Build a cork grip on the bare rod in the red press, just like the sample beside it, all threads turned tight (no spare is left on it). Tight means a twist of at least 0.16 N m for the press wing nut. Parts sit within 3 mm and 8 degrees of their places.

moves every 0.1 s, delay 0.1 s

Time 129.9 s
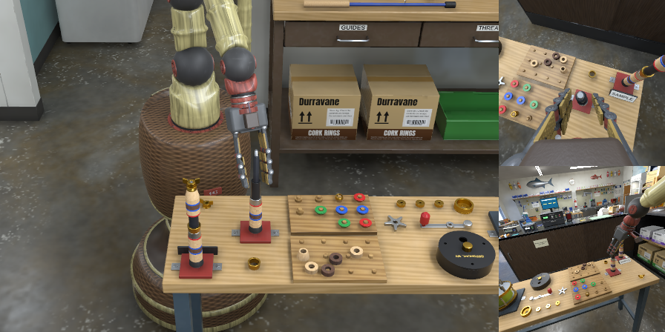C535 R504738574515590459406500465044e462626690

R483486522
R476479523500499500500
R470469517500498500500
R467462508500498500500
R466458500501497500500
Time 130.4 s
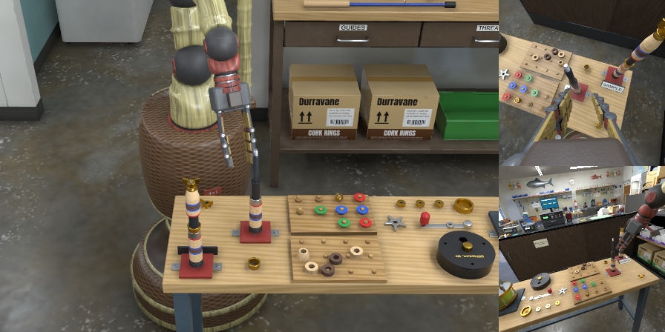C535 R491725583517589458407500463044e456624706

R467459494501497501500
R471463489501497501500
R476470487500497501500
R483482484
R490495481500498500500
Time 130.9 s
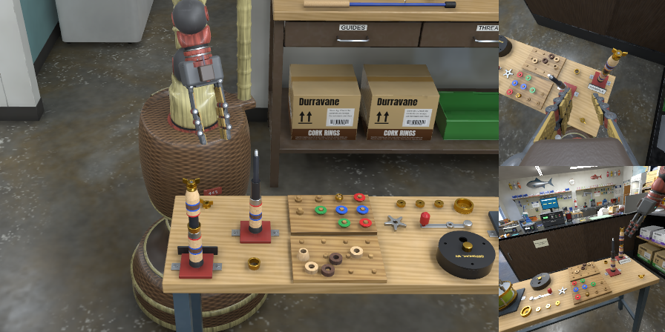C535 R478709577519590460409500458044e456622707

R499511477500498500500
R505523475500498500500
R511533475499497500500
R515538475499496500500
R518542477499496500500
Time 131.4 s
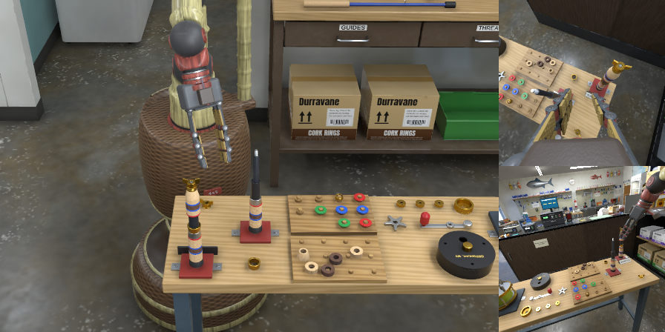C535 R482723564521590462412501453044e457625689

R519542478499496500500
R520544480499496500500
R521543480499496500500
R521544482499496500500
R521542482499496499500
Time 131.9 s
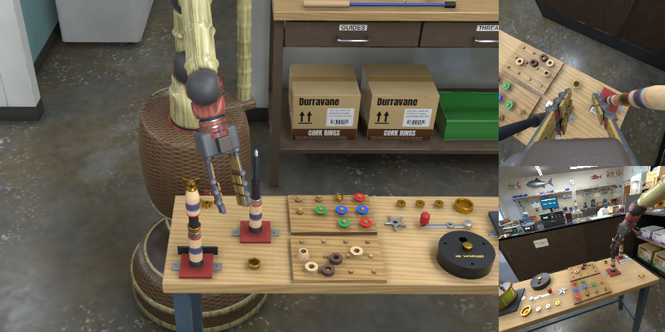C535 R493747552523590463416500446044e462632668

R519540484499496499500
R517536486499497500500
R514528489
R511520492499499500500
R508514495
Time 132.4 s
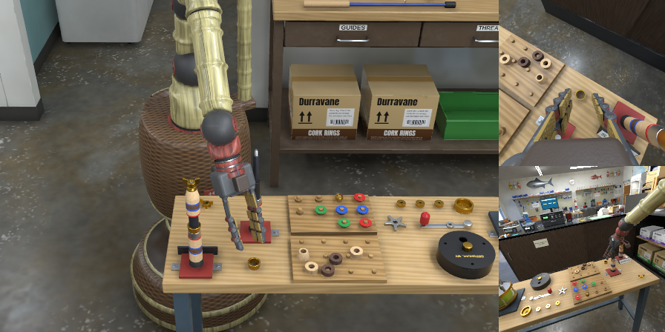C535 R502765545525590464418500443044e467641654

R505510497
R503505498
R501502499500499499500
R500501500
hold
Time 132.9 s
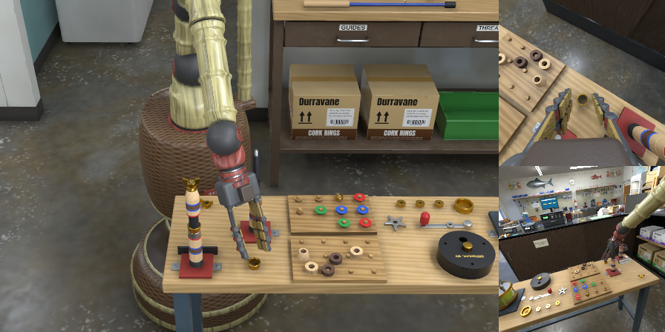C535 R503769544526590464419500442044e468643651

hold
hold
R499504500
R499510500
R499513500
R499512500
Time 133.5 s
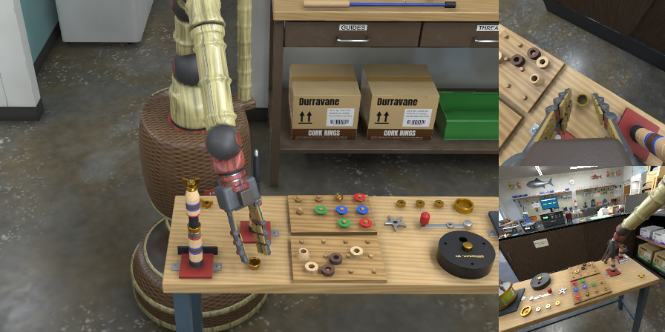C535 R503773543526590465419500442044e468645649

R499508500
R500503501
hold
R499499501
hold
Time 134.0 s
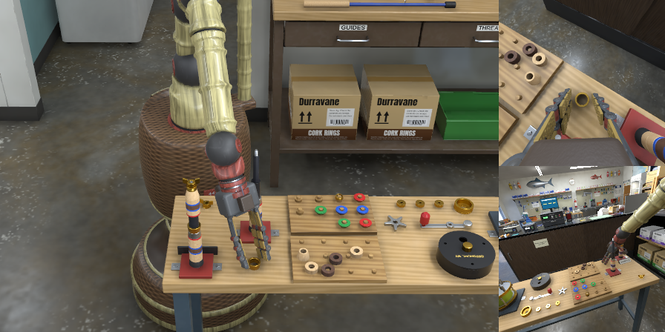C535 R503776543526590464419500442044e468646648

hold
R500498500500500500479
hold
hold
hold
hold
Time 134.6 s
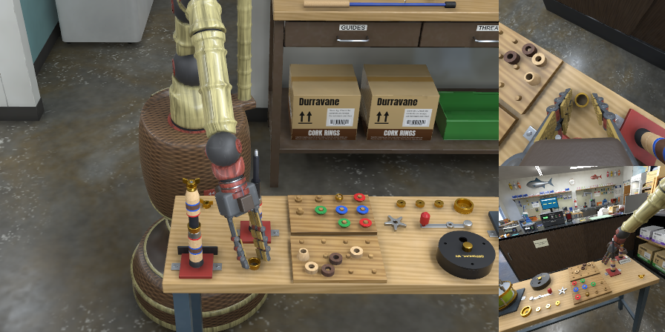C535 R503776543526590464419500442034e468647647

hold
hold
hold
hold
hold
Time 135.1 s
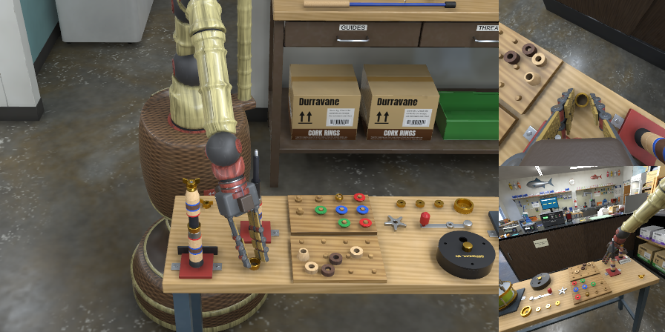C535 R503776543526590464419500442031e468647647

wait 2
R498490502
R498480502
R496468503499501500500
R493460504500502500500
R491453505500503500500
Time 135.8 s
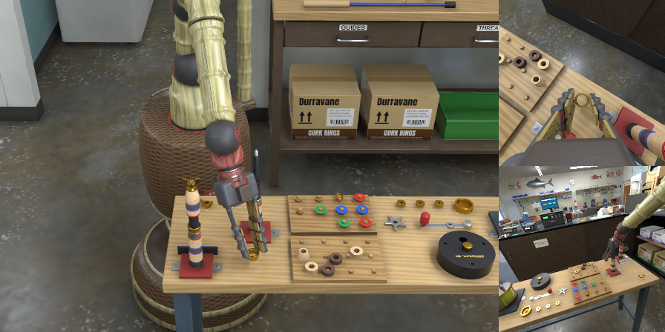C535 R502764544525589463418500443031e467641654

R489449505500504500500
R488448506501504500500
R487448506501505500500
R486448506500505500500
R485448507500505500500
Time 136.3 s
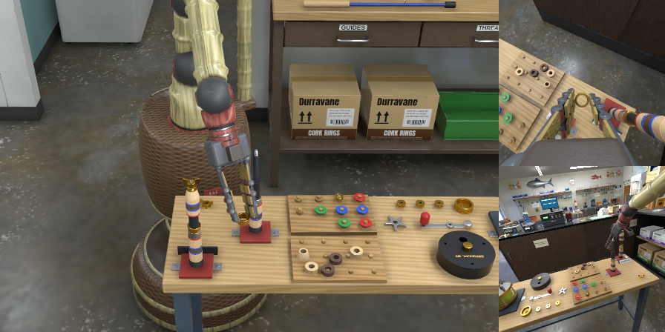C535 R495737547522589461413500450031e463631668

R486448509501505500500
R488449510501506500500
R493450514500506500500
R498454520500505500500
R506463525500504500500
